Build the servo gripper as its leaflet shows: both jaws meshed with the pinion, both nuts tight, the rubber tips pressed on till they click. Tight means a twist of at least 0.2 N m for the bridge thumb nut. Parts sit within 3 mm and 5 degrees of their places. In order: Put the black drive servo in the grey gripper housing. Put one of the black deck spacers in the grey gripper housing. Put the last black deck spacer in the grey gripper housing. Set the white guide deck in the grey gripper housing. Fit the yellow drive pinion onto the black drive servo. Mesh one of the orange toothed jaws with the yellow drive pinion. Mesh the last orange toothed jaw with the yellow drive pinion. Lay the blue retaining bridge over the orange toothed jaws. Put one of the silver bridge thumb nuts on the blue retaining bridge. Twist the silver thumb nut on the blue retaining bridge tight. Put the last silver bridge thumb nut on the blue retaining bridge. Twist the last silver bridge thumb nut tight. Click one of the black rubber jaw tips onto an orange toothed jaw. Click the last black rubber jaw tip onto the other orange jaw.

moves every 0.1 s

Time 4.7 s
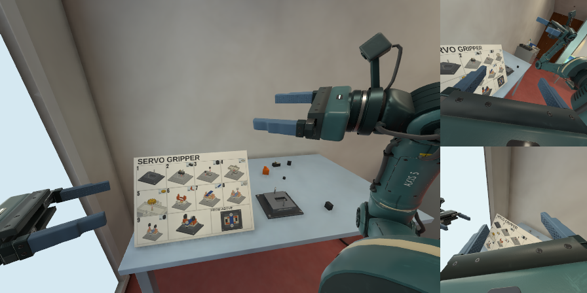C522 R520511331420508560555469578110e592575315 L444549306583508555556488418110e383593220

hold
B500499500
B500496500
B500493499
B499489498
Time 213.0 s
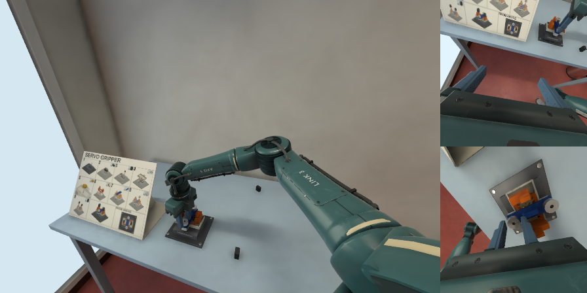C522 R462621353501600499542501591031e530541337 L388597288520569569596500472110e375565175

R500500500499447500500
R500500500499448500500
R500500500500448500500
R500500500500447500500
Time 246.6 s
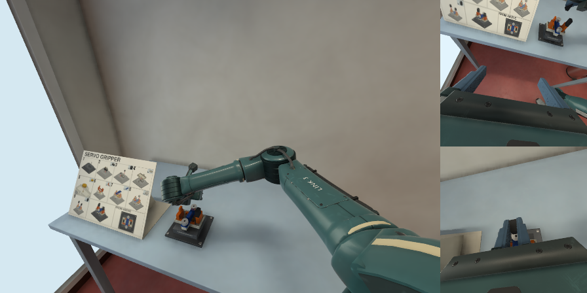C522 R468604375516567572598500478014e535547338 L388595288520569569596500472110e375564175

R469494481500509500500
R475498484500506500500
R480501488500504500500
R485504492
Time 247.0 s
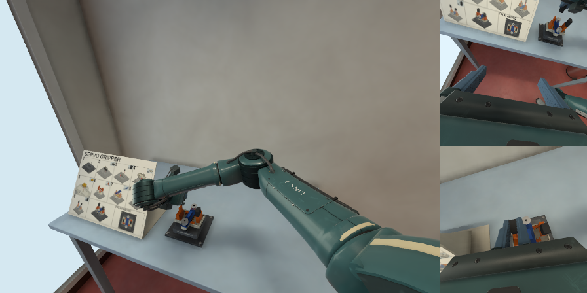C522 R458603368523568570595499469014e519548334 L388595288520569569596500472110e375564175

R490507495
R495508497
R499507499
R500504500
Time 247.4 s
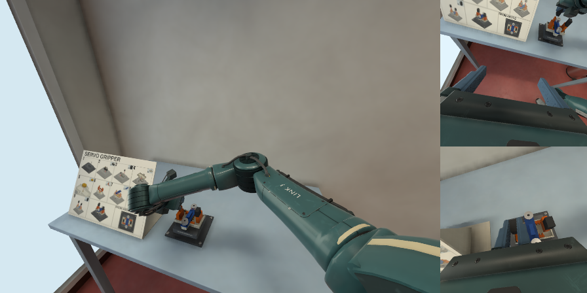C522 R456606367523568570595499469014e516550333 L388595288520569569596500472110e375564175

hold
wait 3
R501502501
R501505501500499500500
R501506500
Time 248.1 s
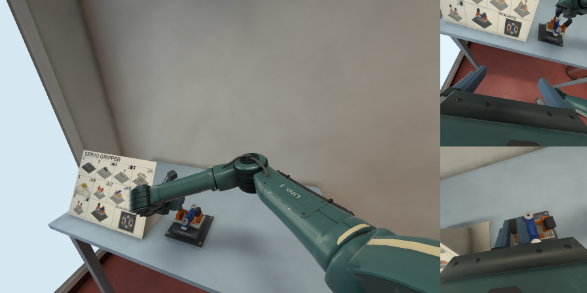C522 R456607367523568570595499470014e516551333 L388595288520569569596500472110e375564175

R500506500
R500507500
R500507500
R500507500
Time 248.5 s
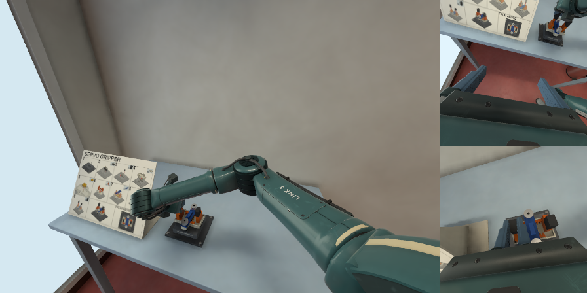C522 R456610367522568570595499470015e516553333 L388595288520569569596500472110e375564175

R500507500
R500509500
R500511500
R500510500
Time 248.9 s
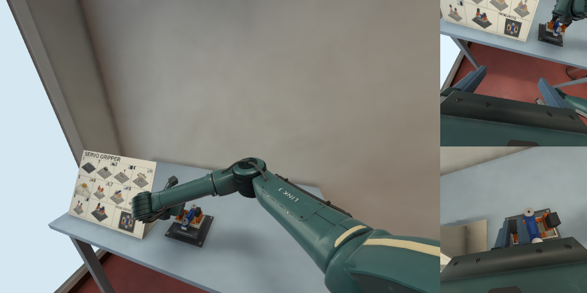C522 R456613367522567571595500470015e516554333 L388595288520569569596500472110e375564175

R500512500
hold
hold
hold
R500504500
